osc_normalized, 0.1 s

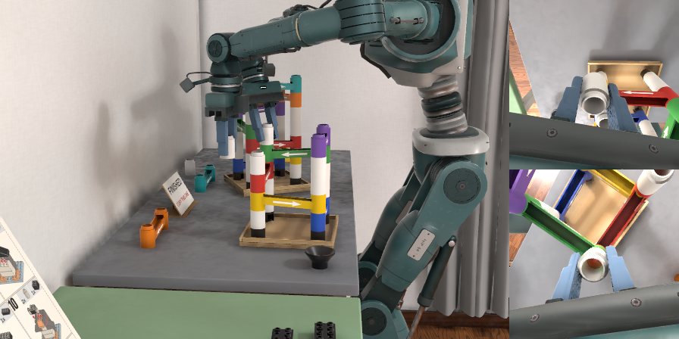R 381 235 216, -24 24 -94, 71 70 0, 31. L 450 380 212, 0 0 -100, -26 -96 0, 31. Base. Camera 217 1796 486, 12 -97 -22, -99 -12 -1

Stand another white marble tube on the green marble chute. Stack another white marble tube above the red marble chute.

[0.000, -0.002, -0.001, 0.000, 0.000, 0.000, 0.18, 0.000, 0.000, 0.000, 0.000, 0.000, 0.000, 0.98, 0.000, 0.000, 0.000]
